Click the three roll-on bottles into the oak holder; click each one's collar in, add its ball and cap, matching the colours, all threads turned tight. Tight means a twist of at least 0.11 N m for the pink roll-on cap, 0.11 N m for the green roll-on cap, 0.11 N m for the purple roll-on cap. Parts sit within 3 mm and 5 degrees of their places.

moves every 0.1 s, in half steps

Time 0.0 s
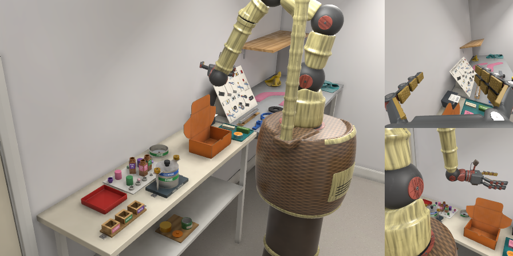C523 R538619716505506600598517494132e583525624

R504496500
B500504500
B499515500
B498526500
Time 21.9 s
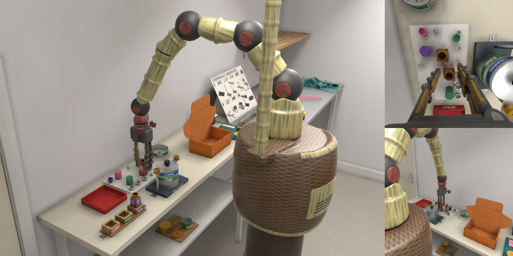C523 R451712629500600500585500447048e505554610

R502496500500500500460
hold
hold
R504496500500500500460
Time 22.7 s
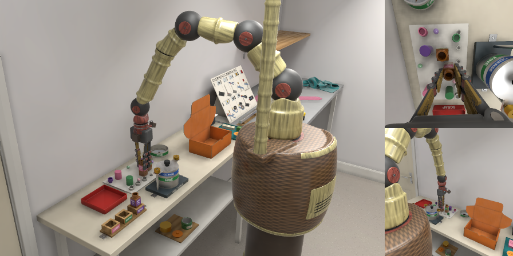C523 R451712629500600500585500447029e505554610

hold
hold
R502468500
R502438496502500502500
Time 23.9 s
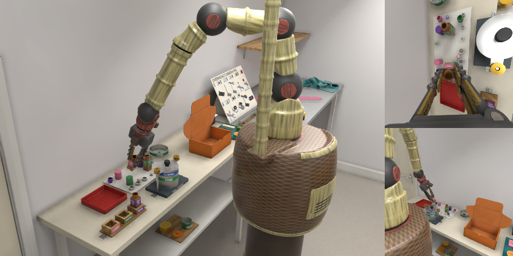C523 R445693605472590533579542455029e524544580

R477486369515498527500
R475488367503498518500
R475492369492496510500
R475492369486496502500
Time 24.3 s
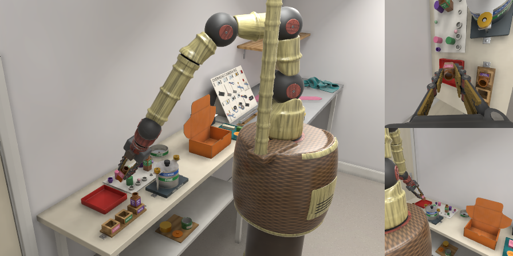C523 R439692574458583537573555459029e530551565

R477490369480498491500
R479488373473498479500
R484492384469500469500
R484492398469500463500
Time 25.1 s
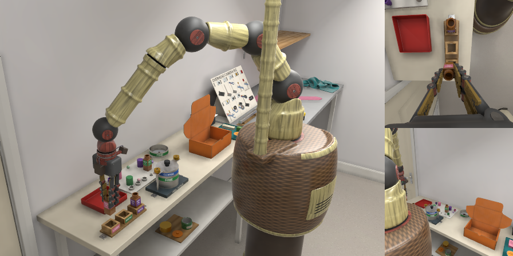C523 R431697532498600503585503447029e507552553

R501546484
R502520500496500500500
R502500502
R502494502
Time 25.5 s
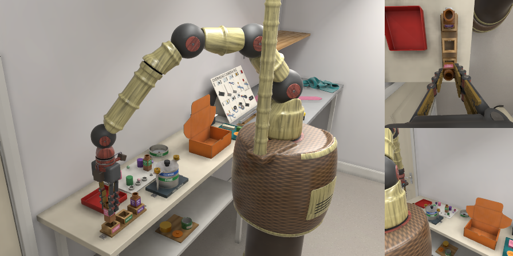C523 R431702532499600501585501447029e504557553

hold
R502500500
R504504498498502498500
R506514498
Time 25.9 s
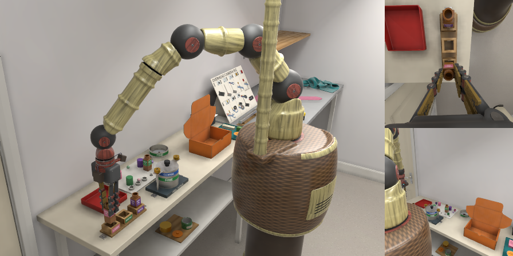C523 R431703531499600500585501447029e503558552

R504522500
R504530500
R504532500500500500500
R504530500
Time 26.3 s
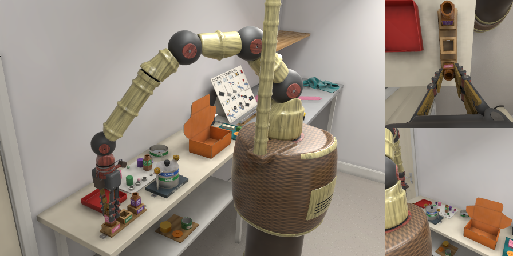C523 R432710531500600500585500447029e501563552

R504522500
R504516500
R506516500
R504520502
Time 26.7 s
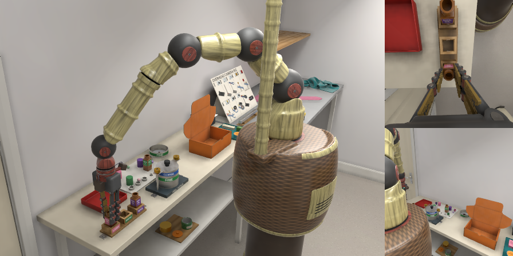C523 R432712531500600500585500447029e500565552

hold
hold
R504510502
R506500502500500500513
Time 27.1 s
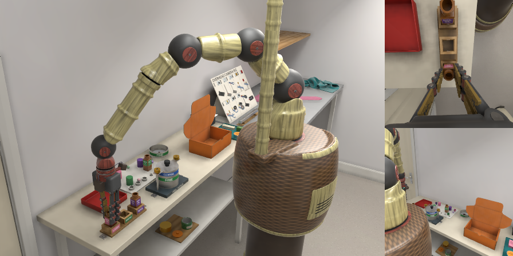C523 R432712531500600500585500447029e500566552

hold
R506498502
hold
R504494500
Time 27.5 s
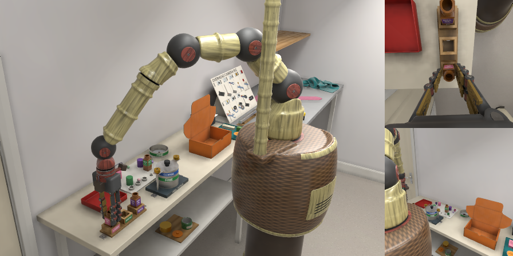C523 R432712532501600500585500447042e500565552

hold
R504490500
R504470500
R502444504500498502500
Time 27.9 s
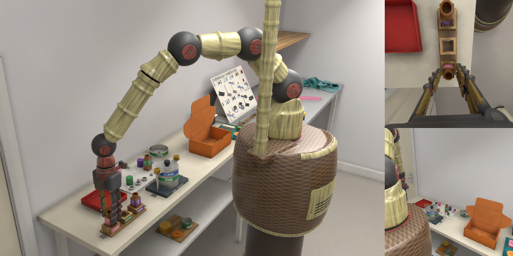C523 R432709531500600500585500447042e501563552

R505414524506490510500
R512406548515482517504
R516424569525474525500
R521454583531468531500
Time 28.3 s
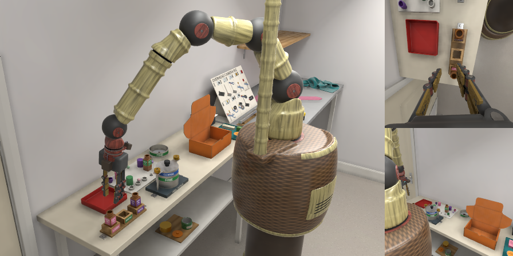C523 R434693542486598511590517460042e510548555

R521474591535464531506
R522476599537460527500
R524478609537458521500
R526480619534456513500
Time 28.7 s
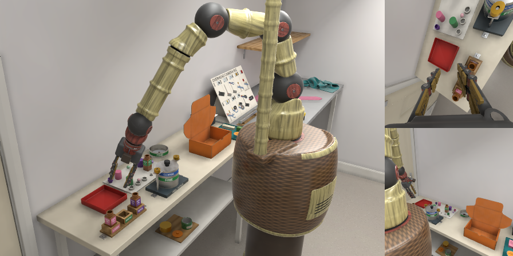C523 R438689563464590526592539493048e522542560

R528484625530454503500
R531490627522454489500
R530496625515454479500
R528500625511454476500
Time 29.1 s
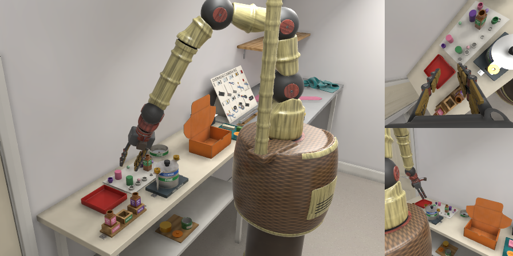C523 R444688589463589525591530529048e527538573

R530502625511454478500
R530504625513454484500
R532508625518454487500
R534514623522456493500
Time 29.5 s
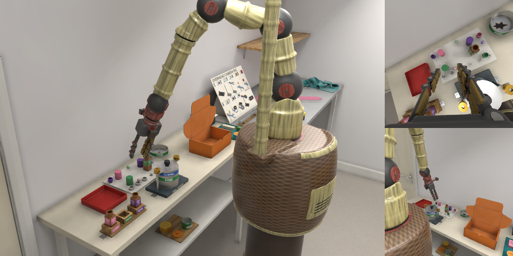C523 R449690615466591522579515560048e524535589

R530518621524456497500
R530522619528458501500
R526526611528460503500
R521534577520472501500
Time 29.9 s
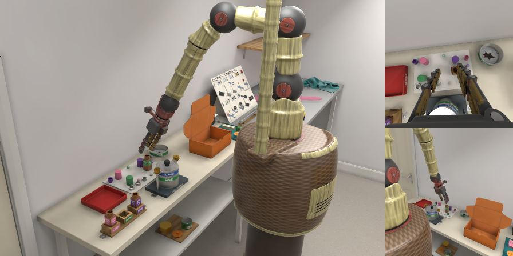C523 R455695638459587527558502582048e536545599

R511538542512486502500
R502526512
hold
R500496498
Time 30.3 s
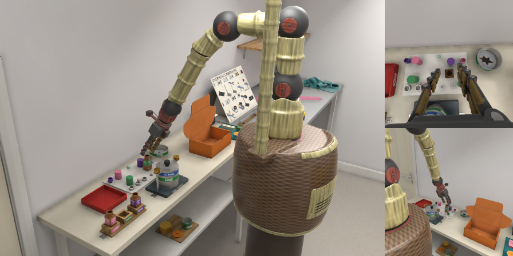C523 R455700641457586528555500584048e539553600

hold
R504496500500498500500
R504494500500484500500
R502496500500472500500
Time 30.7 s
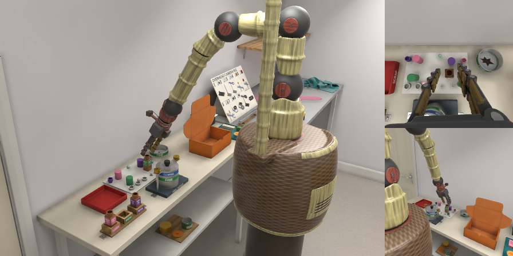C523 R455700641457586526552500586048e541554600

R504500500500472502500
R504502500500480502500
R506506498500486500500
R502504500500486502500
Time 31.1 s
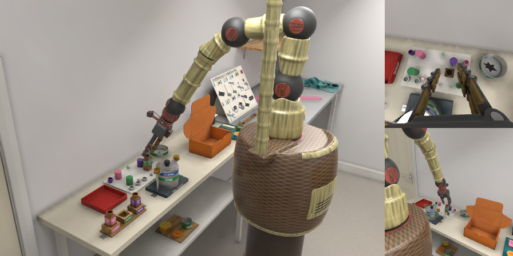C523 R456701641453586519536500593048e547559601

R500504500500486502500
R500502500500486504500
R504516500500490504500
R504538500
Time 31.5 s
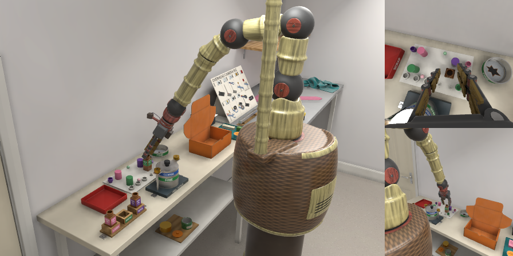C523 R456705641451586514528500596048e546560602

R504550500
R502542500
R502524500502500502460
R504508500502500502460
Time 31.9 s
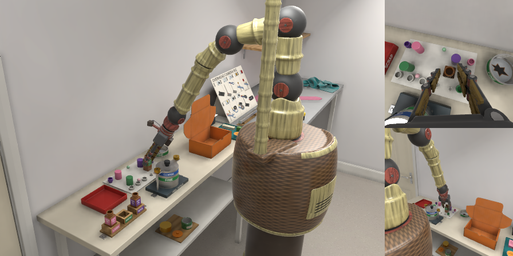C523 R455713641450586515528500596048e542566605

R504498498500500502460
R504496498500500500500
hold
R502496500500500500460
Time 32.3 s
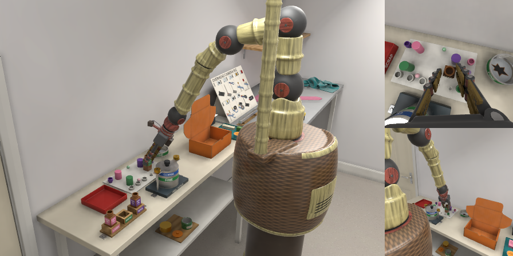C523 R455713641450586515528500596037e542566605

R502496500500500500460
hold
hold
hold
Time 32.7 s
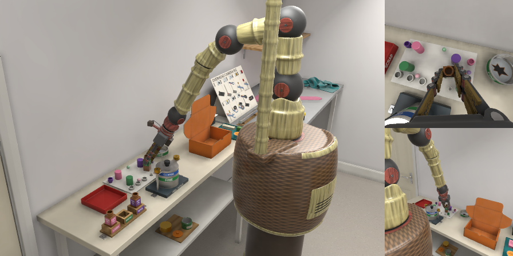C523 R455713641450586515528500596029e542566605

hold
hold
hold
hold
R504468500
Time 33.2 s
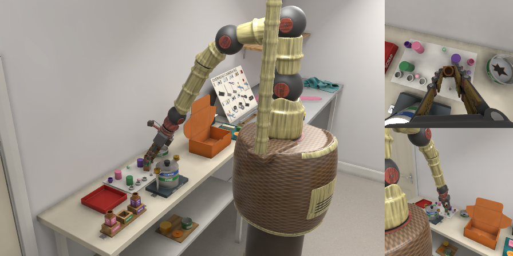C523 R456713641451586515528500596029e542566605

R504436496
R499402476500502500500
R496394448500504500500
R491408414500506500500
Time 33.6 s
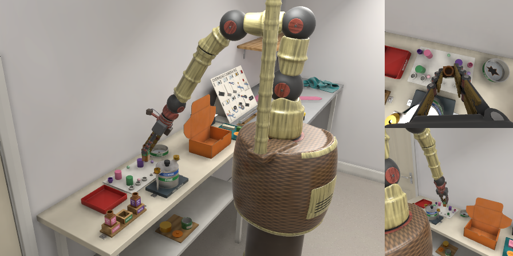C523 R455694635450585516530499595029e545552600

R488436384498508498500
R487458370498510498500
R485468366498512500500
R487478364498512500500
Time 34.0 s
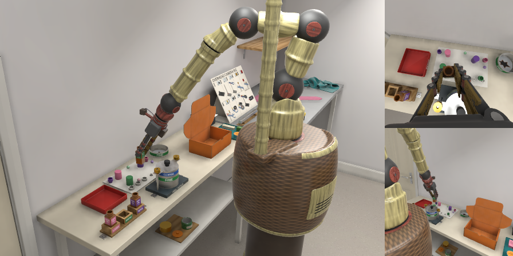C523 R451687609452586520538500593029e552548586

R487486364498510500500
R487494364498510500500
R495510364498510498500
R481500365498510502500
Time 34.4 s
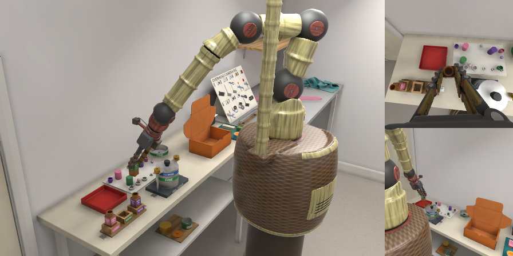C523 R447686581454586524545500589029e552550575

R485506364498510500500
R487512364498510500500
R487520370498510502500
R490538390498510502500
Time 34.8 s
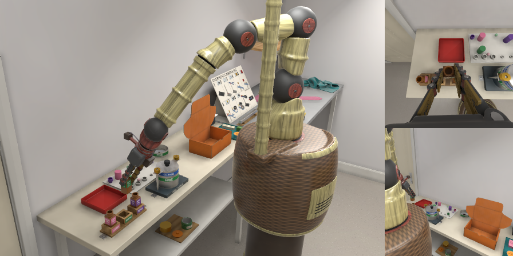C523 R444690554456586527552500585029e546556563

R493558416
R498564452498502500500
R501558480
R504532498498500502500
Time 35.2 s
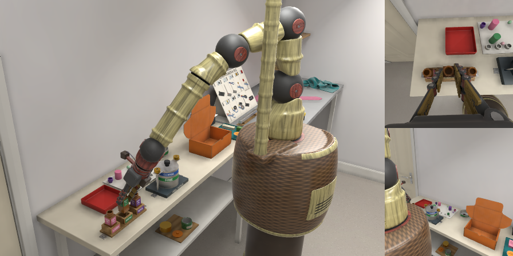C523 R443703545457586528554500584029e539566555

hold
hold
Re441462474
R502498500
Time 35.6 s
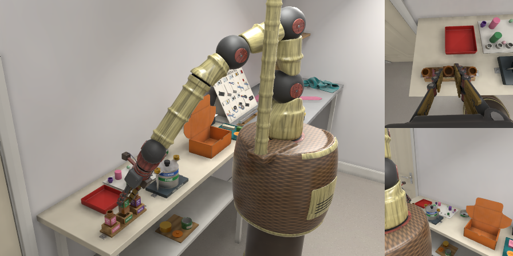C523 R443703545456586527554501584029e539567555

hold
hold
R500498502500498500500
R498504504
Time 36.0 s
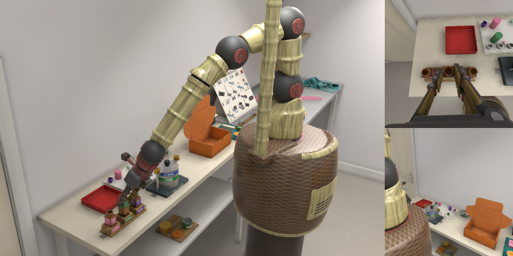C523 R442704545456586527553500585029e539567555

R498516504500498498500
R502526502
R504534500
R504532500
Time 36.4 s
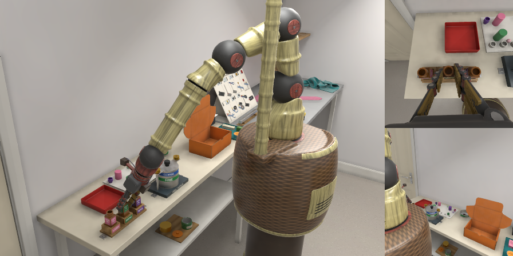C523 R442710545457586527553499585029e536571555

R504526500
R506518500500500502500
R506516500
R504520500
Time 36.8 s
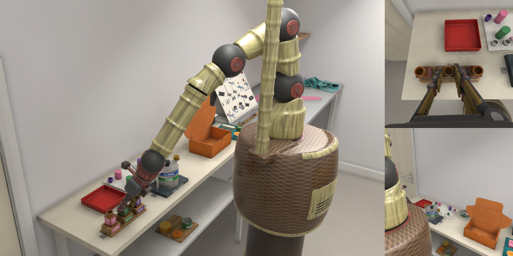C523 R442712545456586528553500585029e536574554

R504522500
hold
hold
R504510502
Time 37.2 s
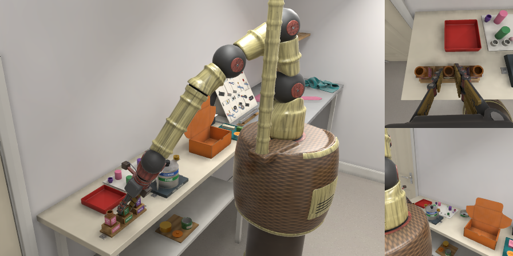C523 R442712545456585528553500585029e535575554

R504500502498500498513
R504496502
hold
hold
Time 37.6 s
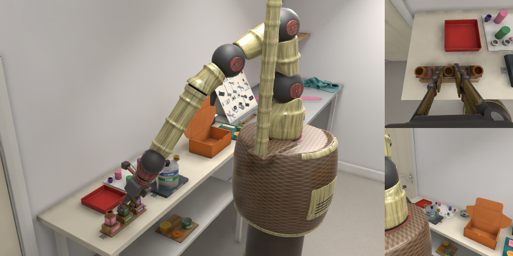C523 R442712545456585528553500585030e536574554

hold
hold
hold
hold
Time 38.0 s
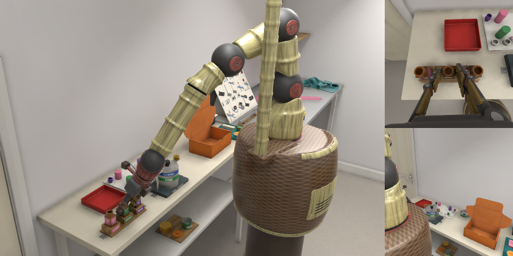C523 R442712546457586527553500585042e536573554

R504492498
R510468496
R512440498498502500500
R503418524490514498497
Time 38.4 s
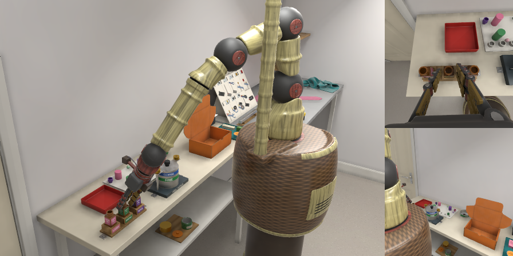C523 R443705545457586527554501584042e538569555

R488418560480530497495
R467440595472546497500
R452468618472556499500
R444488628482560509500
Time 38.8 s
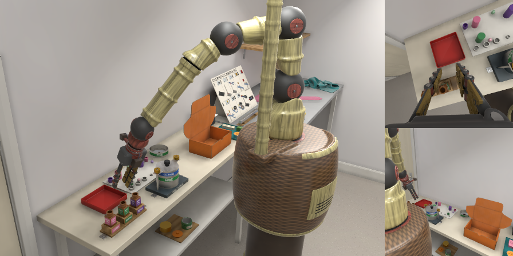C523 R436695565466591522578514560037e534558564

R444494628495560518500
R450498624499560524500
R450502622495560522500
R452514616480556507500
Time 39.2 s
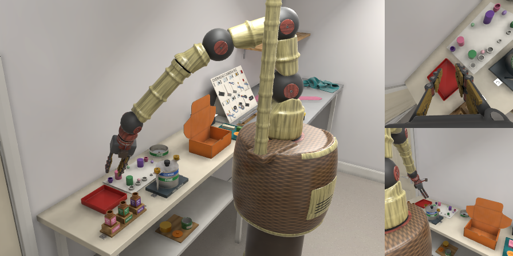C523 R425696590466588533593528523037e529564573

R456528608466550489500
R461534593459544477500
R471536575457538472500
R478532559459534471500
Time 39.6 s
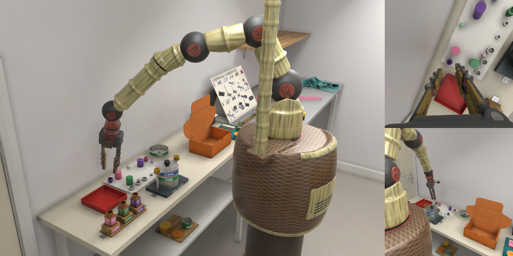C523 R418703607486598516598515490037e510570588

R485536541467524477500
R493542524479514485500
R500530510490506494500
R502510502
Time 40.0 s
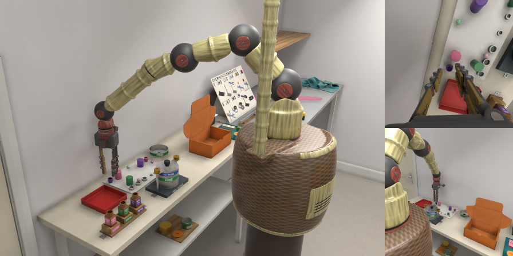C523 R415712614500600499597499477037e501581597

R502494500500502502500
hold
hold
R504518498502504500500
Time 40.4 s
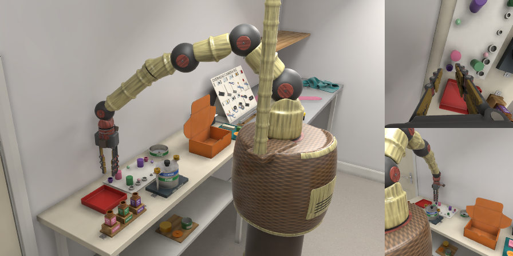C523 R415711614500600499597500476037e501582597

R506534496504508500500
R506540494502508500500
R502528496
R502514498
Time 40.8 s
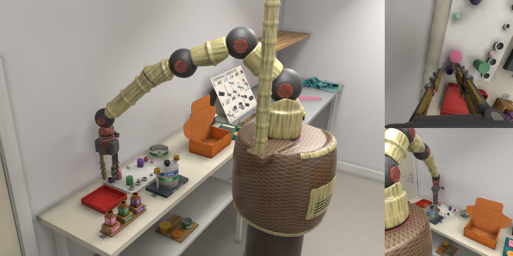C523 R416720613500600500596500472037e500587597

hold
R504494500
R504494500500500500463
hold
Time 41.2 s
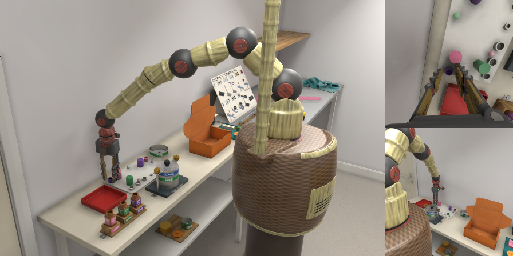C523 R416720613500600500596500472037e500587597

hold
hold
hold
hold
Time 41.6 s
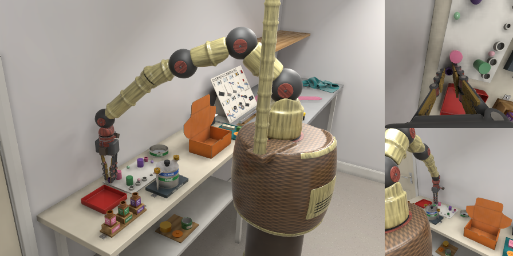C523 R416720613500600500596500472020e499587597

hold
hold
hold
hold
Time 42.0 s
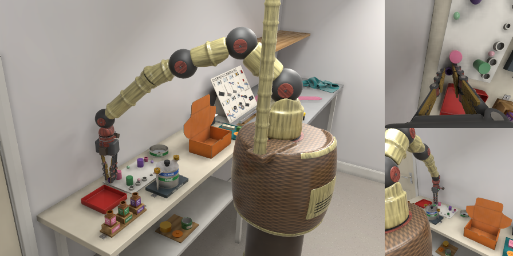C523 R416720613500600500596500472019e499587597

hold
hold
R504472500e502500498
R506446498504500502500
R511430486514498513500
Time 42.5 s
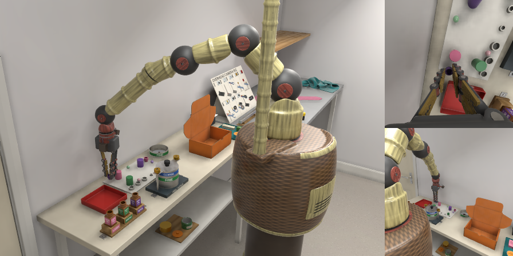C523 R416715613499600501596501472019e501584596

R523436471527494521500
R531444461533492527500
R532456457537492529500
R534474453537492531500
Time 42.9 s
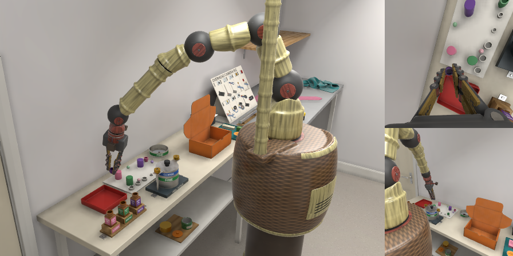C523 R422704605479595525594526480019e514569585

R534482449535492531500
R546474432531490527500
R559464416525486521500
R569462404510484508500
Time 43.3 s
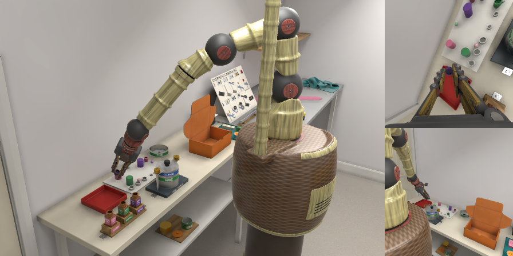C523 R429700592462584539590544494019e532569573

R571464403498486494500
R561468414483488477500
R553474426473490463500
R546478434466490457500
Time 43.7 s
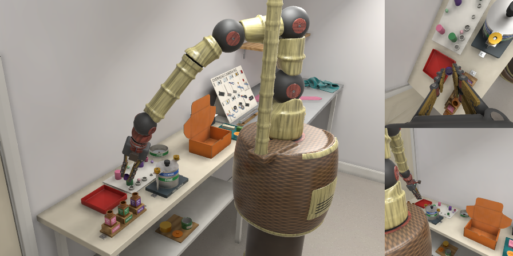C523 R443693572471592526595530499019e536556568

R544488440464490455500
R542496444462492453500
R534510455467494461500
R521530469477496477500
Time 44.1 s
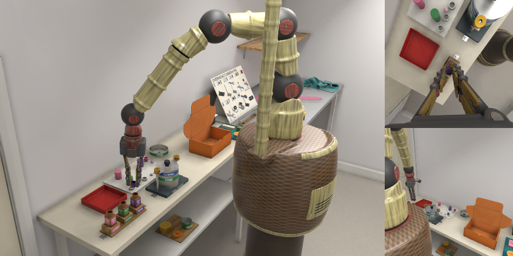C523 R450694563495600506600505500019e526549569

R511534486490498488500
hold
R502500500498500500500
R502494500
